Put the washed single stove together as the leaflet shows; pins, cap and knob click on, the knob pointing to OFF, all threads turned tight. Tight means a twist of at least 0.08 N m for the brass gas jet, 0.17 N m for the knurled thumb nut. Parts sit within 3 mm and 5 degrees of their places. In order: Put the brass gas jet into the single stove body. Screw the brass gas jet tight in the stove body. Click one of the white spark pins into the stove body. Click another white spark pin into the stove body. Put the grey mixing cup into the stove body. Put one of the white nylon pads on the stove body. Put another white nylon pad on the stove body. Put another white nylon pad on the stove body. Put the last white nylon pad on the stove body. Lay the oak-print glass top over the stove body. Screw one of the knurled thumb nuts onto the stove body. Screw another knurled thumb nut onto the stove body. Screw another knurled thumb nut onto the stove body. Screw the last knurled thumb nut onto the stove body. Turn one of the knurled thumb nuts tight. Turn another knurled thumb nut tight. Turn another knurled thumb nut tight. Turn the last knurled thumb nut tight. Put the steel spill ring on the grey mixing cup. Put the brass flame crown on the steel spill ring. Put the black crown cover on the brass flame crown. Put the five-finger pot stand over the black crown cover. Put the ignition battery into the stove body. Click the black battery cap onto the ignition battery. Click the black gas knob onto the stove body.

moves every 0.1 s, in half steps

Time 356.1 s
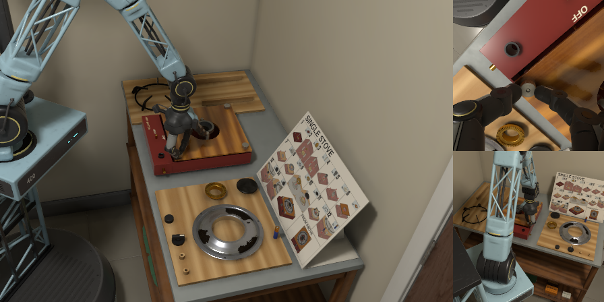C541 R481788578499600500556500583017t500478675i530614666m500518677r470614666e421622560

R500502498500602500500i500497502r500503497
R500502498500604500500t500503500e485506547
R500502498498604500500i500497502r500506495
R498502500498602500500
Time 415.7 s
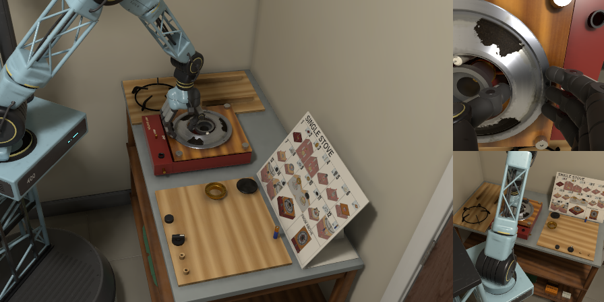C541 R481788609495600499404495473048t500463675i530532678m500534678r470532678e434630556

R487492496508500472500t500499500i500502500m500502500r500502500
R485490496509500466500t500496500i500505500m500504500r500505500
R488492498509500468500i500505500m500504500
R496496501505500481500i500503500m500504500r500503500
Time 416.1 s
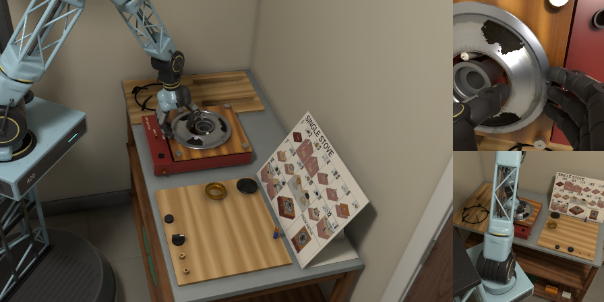C541 R479787609517598505405518473053t500461675i530536678m500537678r470536678e421622561

R502498500t500500499e494498501
R508500501t500501500i500499500m500501500
R510500502r500499500
R509500505i500501500m500499500r500502500
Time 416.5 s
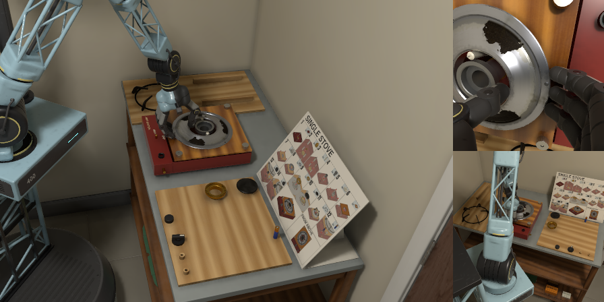C541 R480786609520598505406520473056t500461675i530537678m500540678r470536678e421622561

R510500502i500502500
R508500501
R506500501
Rt500499501
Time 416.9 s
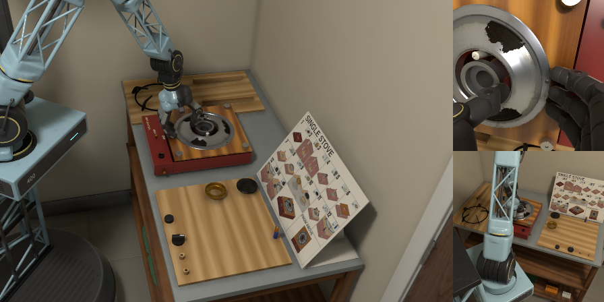C541 R482787610520598505406520473055t500461675i530538678m500539678r470538678e422623561

R502498500t500497501i500502500m500501500r500502500
R500484500499500506500t500496501i500503500m500503500r500503500
R502470500496500515500t500496500r500503500
R504458497495500519500m500502500
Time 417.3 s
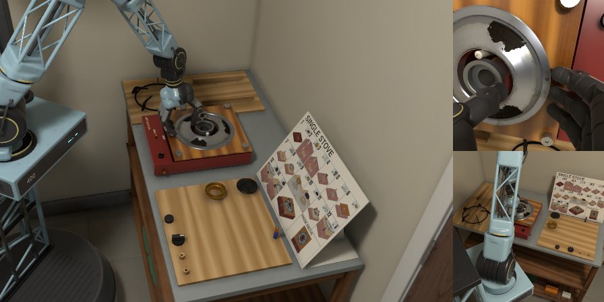C541 R482783610515599504405515473060t500458676i530540678m500541678r470540678e423623557

R504454501493500521500
R505454503495500521500
R506460501497498517500
R504476499
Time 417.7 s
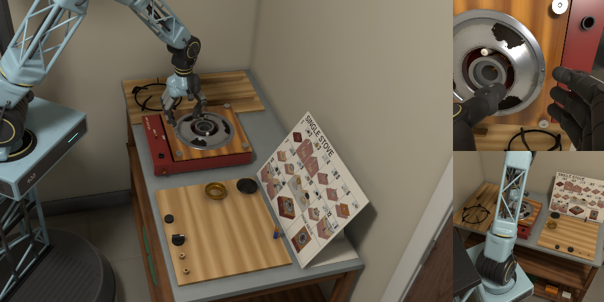C541 R483774610501600500404501472062t500456676i530541678m500541678r470541678e426623550

hold
hold
hold
R511504480500508500500t500498500i500502500m500502500r500502500
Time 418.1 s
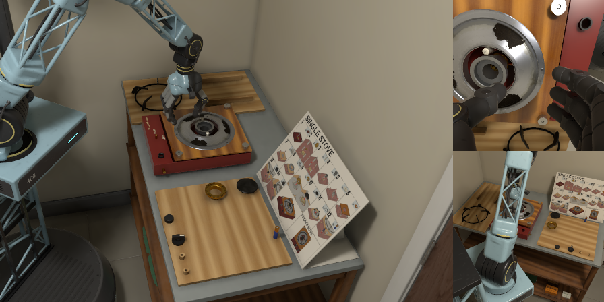C541 R483773610500600500404500472062t500456676i530541678m500541678r470541678e426623550

R521508456500518500500t500495500i500506500m500505500r500506500
R534516432500526502500t500492500i500509500m500508500r500509500
R543520414500530500500t500490500i500511500m500510500r500510500
R550522405500534500500t500492500m500508500e514506475
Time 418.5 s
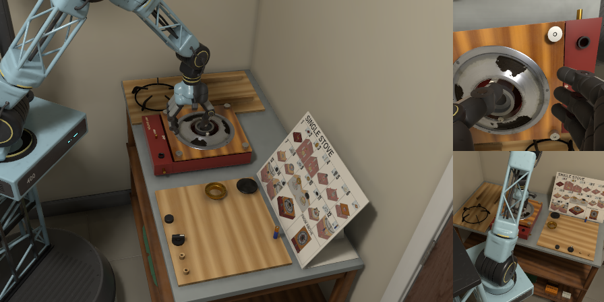C541 R490776597499600500401499489076t500450676i530549679m500549678r470549678e428624545

R549522399500536500500r500504500
R549524401500536500500r500502500
R551524399498538500500
R551522401498538500500
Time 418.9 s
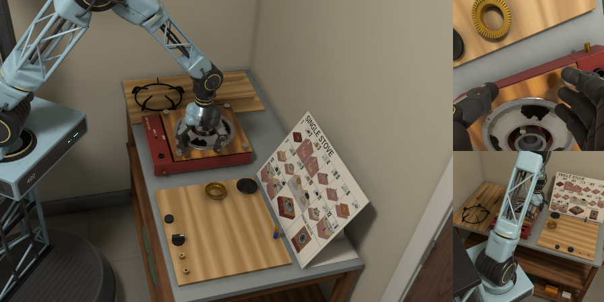C541 R501781575499600500402499518085t500445676i530553678m500553678r470553678e433627538

R549524401500536498500
R548530405500534498500
R541534415498530500500
R531540438498522500500
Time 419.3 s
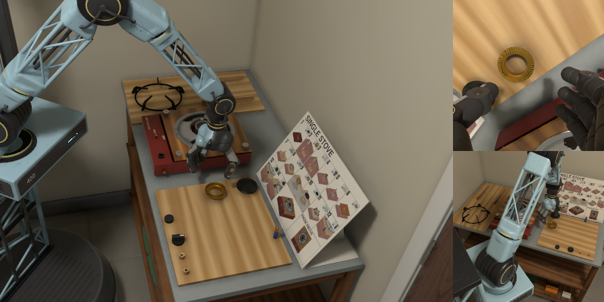C541 R511788554498600500409499542085t500445676i530553678m500553678r470553678e440632531

R519538465500514498500
R508524485
hold
hold
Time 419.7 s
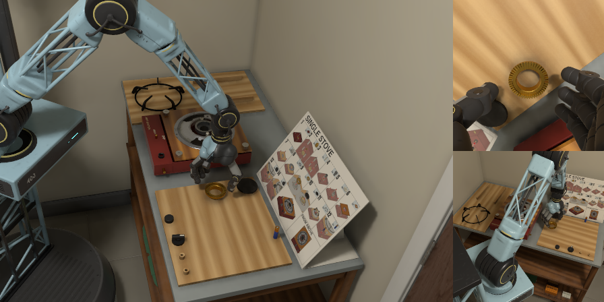C541 R514793550499600500412499548085t500445676i530553678m500553678r470553678e443635529

hold
R498522502e510510513
R498544502
R498548502
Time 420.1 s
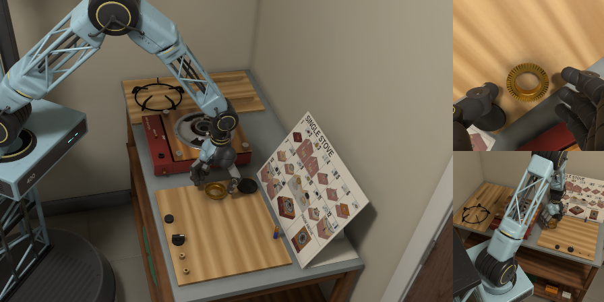C541 R514798550499600500412499548085t500445676i530553678m500553678r470553678e446637531

R500538500
R500522500
hold
hold
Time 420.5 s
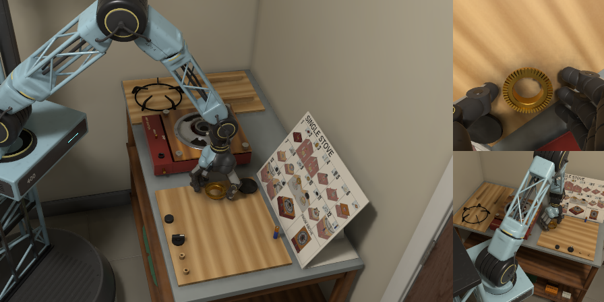C541 R514803550499600500412499548085t500445676i530553678m500553678r470553678e449640532

Rt500502500i500499500m500498500r500498500
Rt500505500i500495500m500495500r500495500
hold
Rt500505500i500495500m500495500r500495500
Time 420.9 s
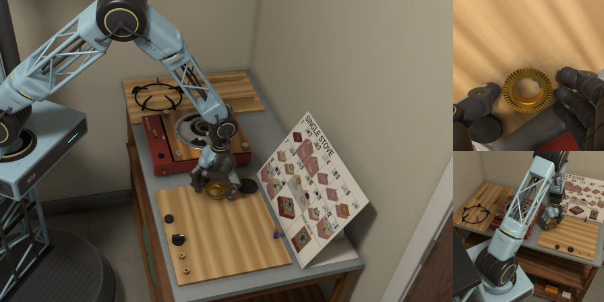C541 R514803550499600500412499548079t500448676i530550678m500550678r470550678e449640532

Rt500505500i500495500m500495500r500495500
Rt500505500i500495500m500495500r500495500
Rt500505500i500495500m500495500r500495500
Rt500499500i500495500m500495500r500495500
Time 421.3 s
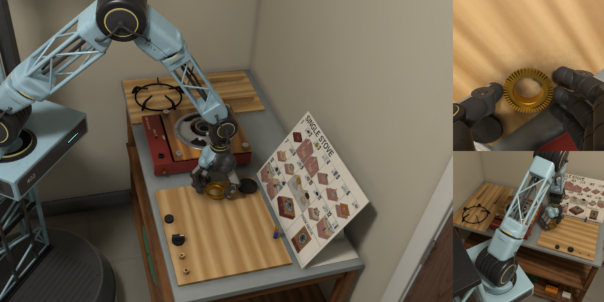C541 R514803550499600500412499548069t500452676i530544678m500545678r470543678e449640532

Rt500499500i500495500m500500501r500495500
Ri500495500m500501500r500495500
Ri500494500r500495500
Ri500494500r500495500
Ri500494500r500495500
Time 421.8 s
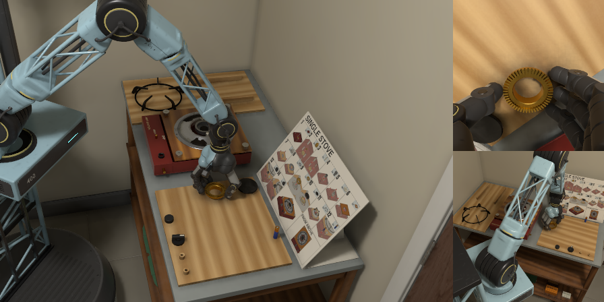C541 R514803550499600500412499548071t500451676i530537679m500545678r470537678e449640532

Ri500494500r500494500
Ri500494500r500494500
Ri500499500r500494500
Rt500501500i500499499m500499500r500499500
Rt500506500i500497499m500497500r500499499
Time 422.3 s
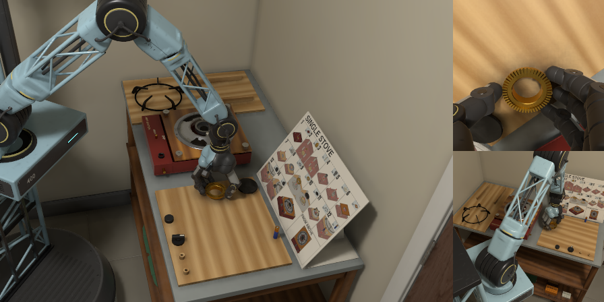C541 R514803550499600500412499548069t500452676i530532678m500544678r470532678e449640532

Rt500510499i500495499m500496500r500497499
Rt500511499i500494499m500495500r500496499
R498498500r500495499
R498488500t500511499i500493499m500494499r500494499
R500476500
R500466500
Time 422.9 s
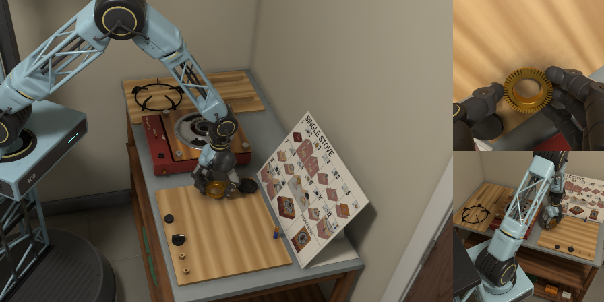C541 R514801550499600500412499548067t500453676i530531679m500543678r470531678e447639531

R500462500
R500472500
hold
hold
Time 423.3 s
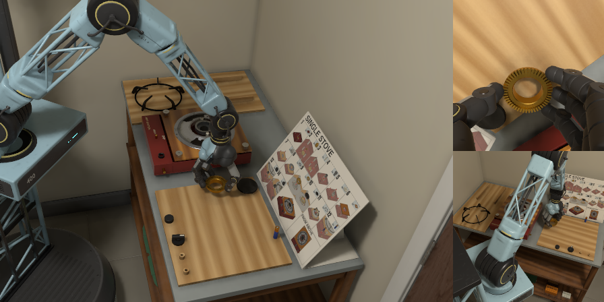C541 R514796550499600500412499548067t500453676i530531679m500543678r470531678e444636531

hold
R496476501
R490454504500498500500
R471440519500494498500
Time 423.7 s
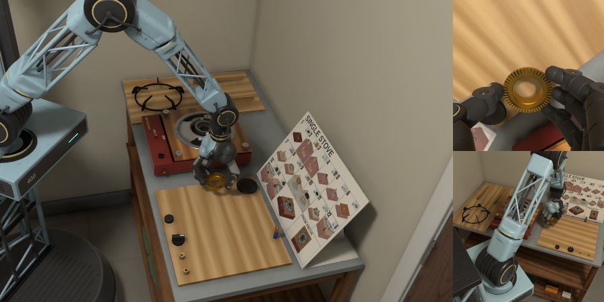C541 R513791551499600500412500547067t500453676i530531679m500543678r470531678e441633530

R449442538500490500500
R439458564498484500500
R440480584498482502500e466476544
R451492601500480502500e481488547
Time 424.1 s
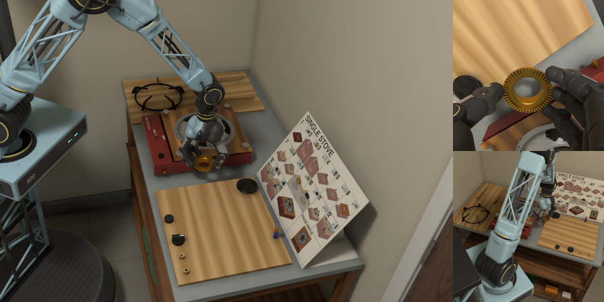C541 R501782563500600499407500538067t500453676i530531679m500543678r470531678e431625536

R464490607500478502500
R472488608500478500500
R479490609500478500500
R485490612500478502500
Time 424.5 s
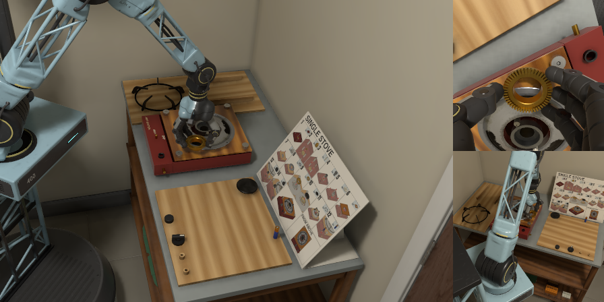C541 R494780587500600499402500522067t500453676i530531679m500543678r470531678e429625546

R493490608500480502500
R511490606500482500500
R525492595500484500500e525526545
R537496567502488500500e527526532
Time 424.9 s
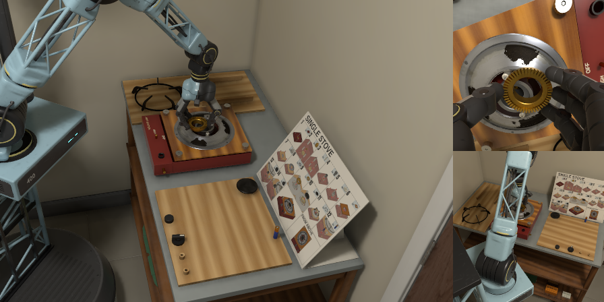C541 R496778610499600498400499508067t500453676i530531679m500543678r470531678e433629555

R540498536
R526496512
R509498503
hold
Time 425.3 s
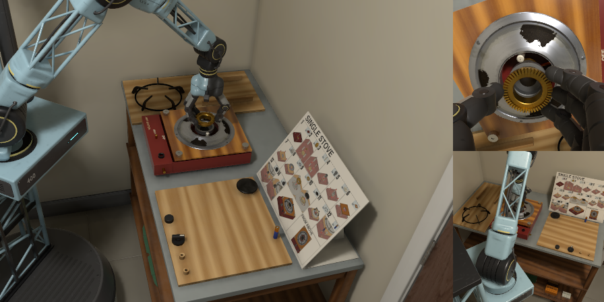C541 R502778615499600499400499505067t500453676i530531679m500543678r470531678e437633558

hold
hold
R500498500
R500506500
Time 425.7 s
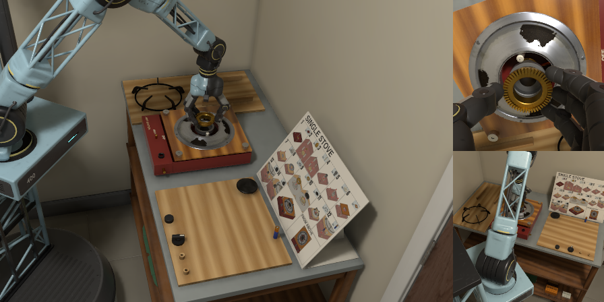C541 R502778615500600499400500505067t500453676i530531679m500543678r470531678e437632558

R500522502
R500532502
R500530500
R500520498
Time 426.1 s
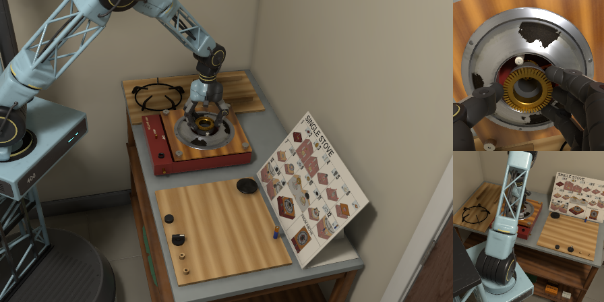C541 R502784615499600499400499505067t500453676i530531679m500543678r470531678e440635559

R500508498
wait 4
Rt500508499i500495499m500496500r500496499
Rt500503500i500498500m500499500r500499500
Rt500499500i500501500m500501500r500501500
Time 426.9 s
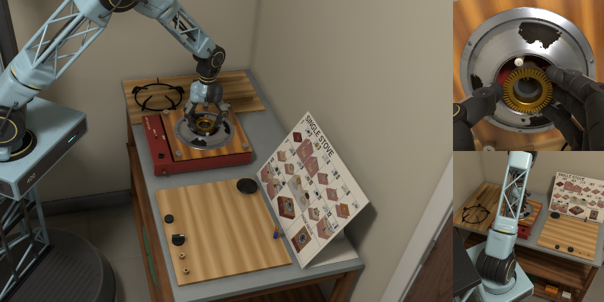C541 R502785615500600499400500505068t500453676i530532679m500544678r470531678e440636559

hold
Rt500499500i500501500m500501500r500501500
Rt500499500i500501500m500501500r500501500
Rt500497500i500503500m500503500r500503500
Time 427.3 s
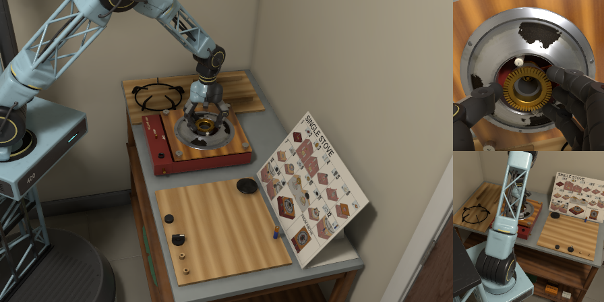C541 R502785615500600499400500505071t500451676i530533679m500545678r470533679e440636559

Rt500493500i500508500m500506500r500508500
Rt500495500i500510500m500505500r500511500
Rt500497500i500511500m500502500r500512500
R500496500t500501500i500508500m500499500
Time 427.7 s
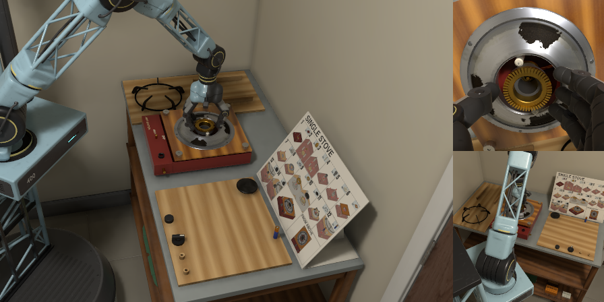C541 R502785615500600499400500505080t500446676i530544679m500549678r470545679e440636559

R501474496498506500500t500502500i500505500m500498500
R507452491500518500500t500499500i500505499m500501500r500505499
R517462477500548500500i500505500m500503500r500505500
R526486459500580500500t500499500i500504500r500504500
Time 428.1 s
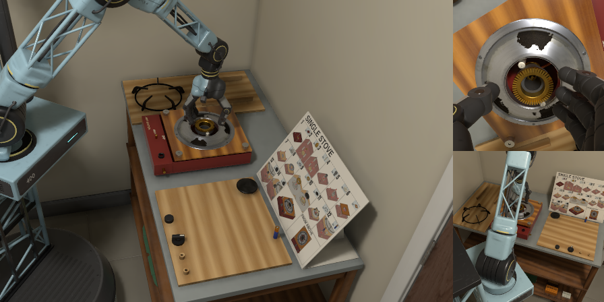C541 R504778611499600499405500531081t500446676i530550679m500550678r470550678e437632558

R532500457500594500500i500502500e490496516
R531500455500596500500e493500517
R531500455500594500500e495502517
R533502452500594500500
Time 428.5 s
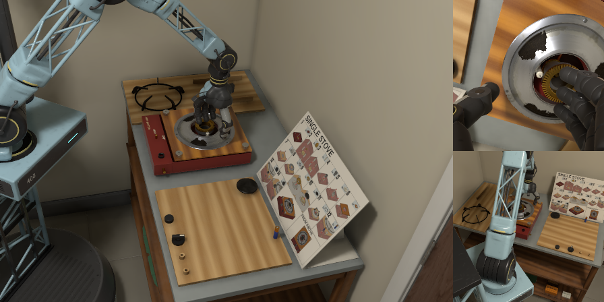C541 R511778601499600500450500587082t500446676i530551679m500551678r470551678e435632561

R531502453500594500500
R529502455500594500500
R531500455498596498500
R531500455498596498500
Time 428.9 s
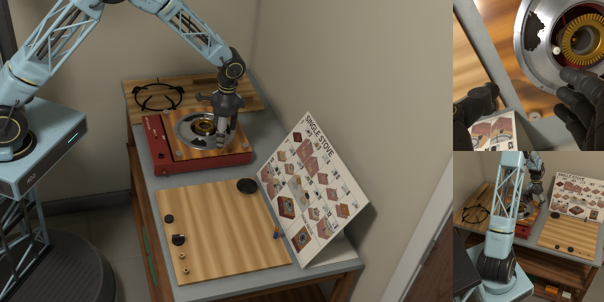C541 R518778591499600500521500598082t500446676i530551679m500551678r470551678e436633564

R531500455500594500500e504510524
R531502453500594500500
R531502455498594498500
R531502455498594498500
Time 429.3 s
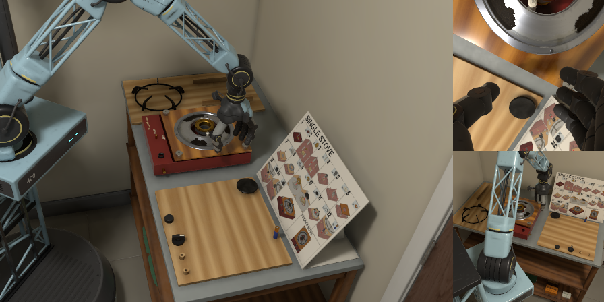C541 R526779581499600500581501559082t500446676i530551679m500551678r470551678e437636569

R531502455500596498500
R531502453500596500500
R531502455500594500500e514524526
R531504455500594498500
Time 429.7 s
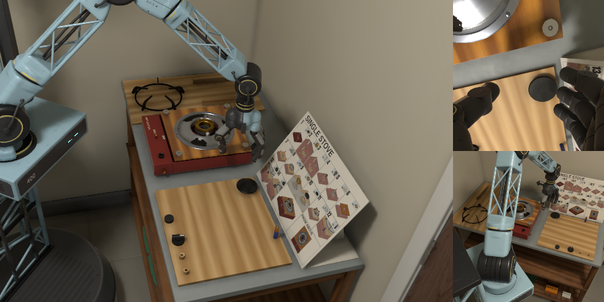C541 R532779571499600500599501490082t500446676i530551679m500551678r470551678e440640573

R531512455498594498500
R533518452498594500500
R532538457500592500500
R526554461500584498500
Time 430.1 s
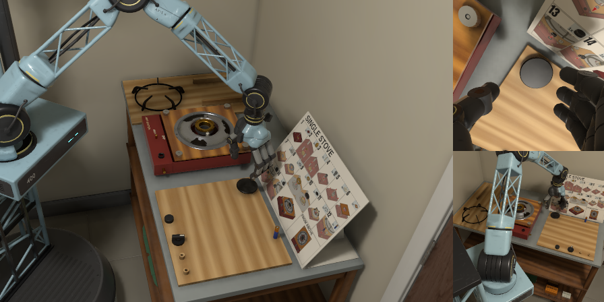C541 R539785562499600500569501428082t500446676i530551679m500551678r470551678e445648578

R518560473500556498500e532550521
R510552484500528500500e525540514
R501532496e513520506
R500510498500502498500e502504502
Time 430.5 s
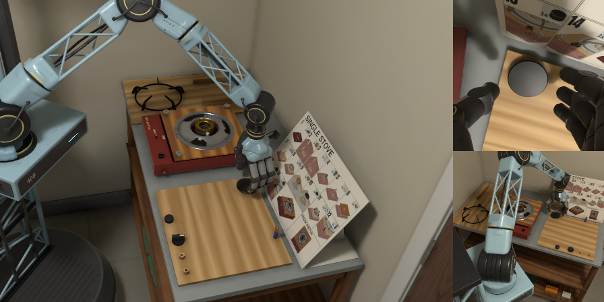C541 R542795559499600500553501415082t500446676i530551679m500551678r470551678e451657581

Re498498500
hold
R500502498
R500520498
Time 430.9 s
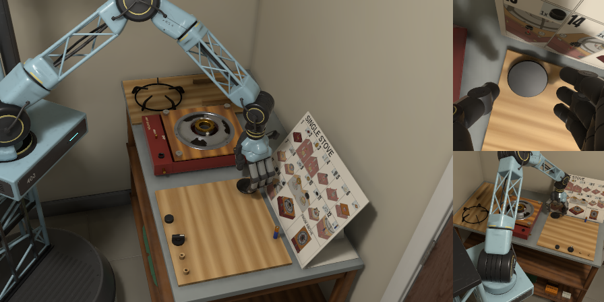C541 R541795559500600500553500415082t500446676i530551679m500551678r470551678e451657581

R500538500
R500544500
R498536500
R498520500
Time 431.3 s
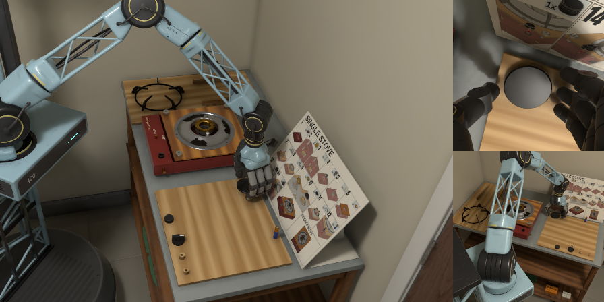C541 R541804559500600500553500415082t500446676i530551679m500551678r470551678e454661581

R500506500
hold
R500498498t500502500i500499500m500498500r500498500
Rt500505500i500495500m500495500r500495500
hold
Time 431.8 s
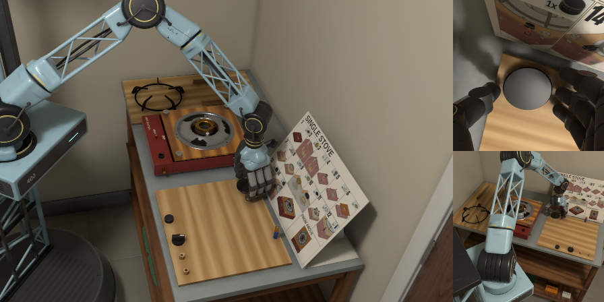C541 R541804559500600500553500415077t500449676i530549679m500549678r470549678e454661581

Rt500505500i500495500m500495500r500495500
Rt500505500i500495500m500495500r500495500
Rt500505500i500495500m500495500r500495500
Rt500505500i500495500m500495500r500495500
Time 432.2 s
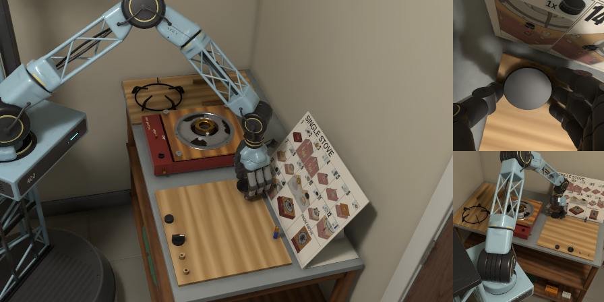C541 R541804559500600500553500415068t500453676i530543679m500544678r470543678e454661581

Rt500499500i500494500m500500499r500495500
Rt500499500i500494500r500494500
Ri500494500r500494500
Ri500494499r500494499
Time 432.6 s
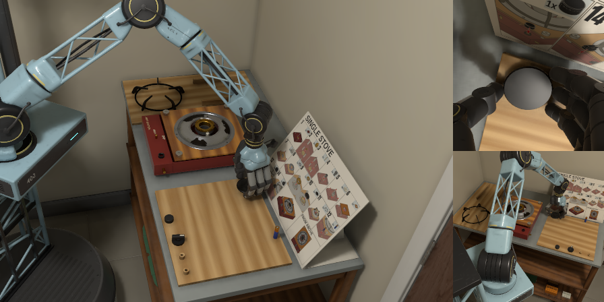C541 R541804559500600500553500415069t500452676i530537679m500545678r470537679e454661581

Ri500494500r500494500
Ri500494500r500494500
Ri500495500r500495500
Ri500500499m500500501r500494500
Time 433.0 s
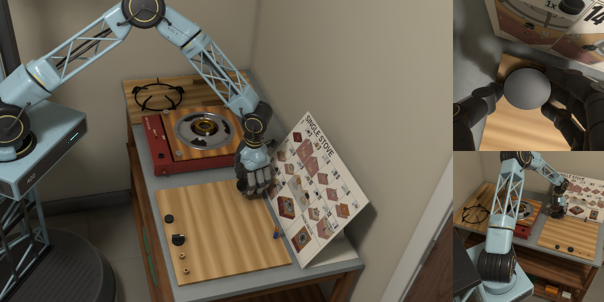C541 R541804559500600500553500415070t500452676i530532678m500545678r470530678e454661581

Rt500502499i500499499r500499499
R496500499498502500500t500504499i500498499m500499500
R475500496498512500500
R452500493500526500500i500498500
R436500492500534500500t500502500r500499500
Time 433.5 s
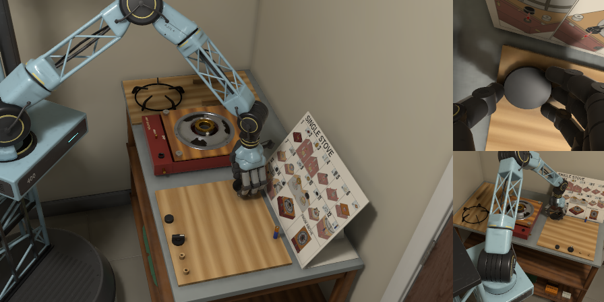C541 R536804558500600499544500410067t500453675i530532678m500544678r470530677e452659582

R430502491500536500500m500499500
R427502489500538500500
R427500489500538502500e469476519
R427502489500538502500i500498500e469478521
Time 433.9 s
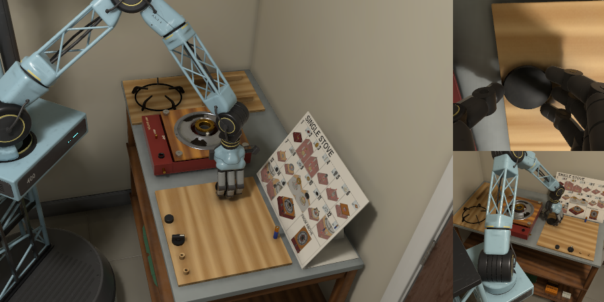C541 R521804556500600500517500401067t500453676i530531678m500544678r470530678e445652585

R430502491500538500500
R427500489500538500500
R427502487498538502500
R427502489498538502500
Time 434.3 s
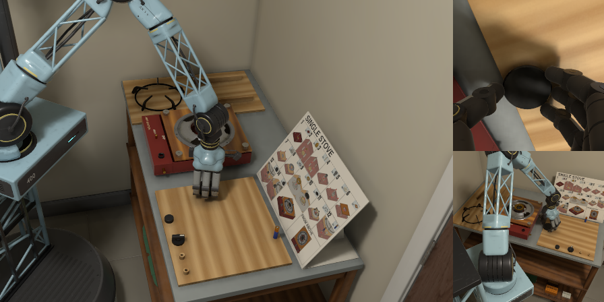C541 R505804553500600500488500401067t500453676i530531678m500543678r470530678e438646588

R430502491500538502500
R429502489500536502500
R429502489500536502500
R428502491500538502500e472484513
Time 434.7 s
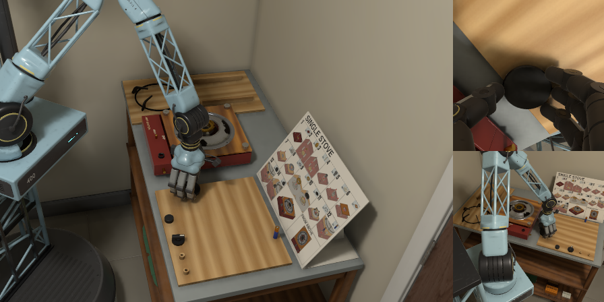C541 R490804551500600500460500408067t500453676i530531678m500543678r470530678e431641588

R427502489500538502500
R427502489498538502500
R429502489498538500500
R434502490500534500500
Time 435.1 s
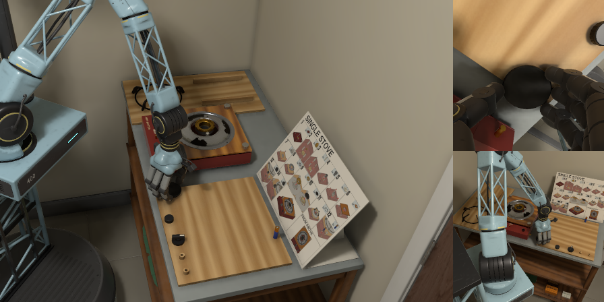C541 R474804548500600499435500424067t500453676i530531678m500543678r470530678e425637589

R444502493500530502500
R467502495500518502500
hold
hold
